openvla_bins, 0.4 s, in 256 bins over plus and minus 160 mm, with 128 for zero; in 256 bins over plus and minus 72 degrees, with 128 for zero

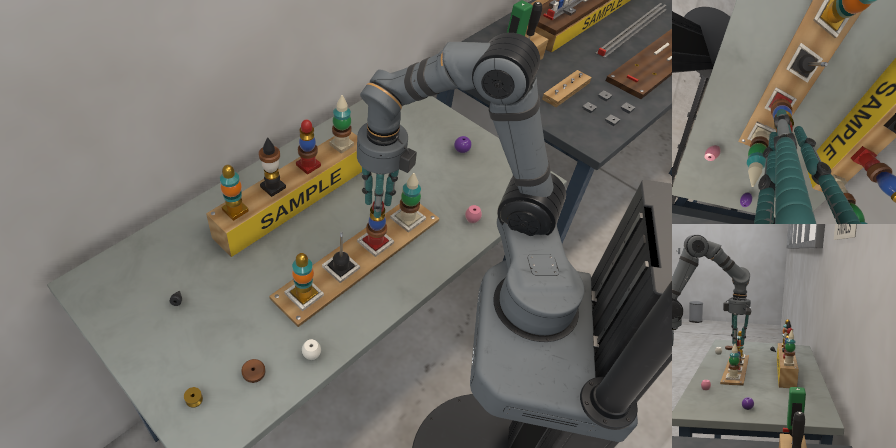R 92 -45 1389, 0 65 76, -91 32 -27, 33. Base. Camera 2027, 0 -65 -76

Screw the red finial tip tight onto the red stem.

128 128 128 128 139 141 42 128 128 128
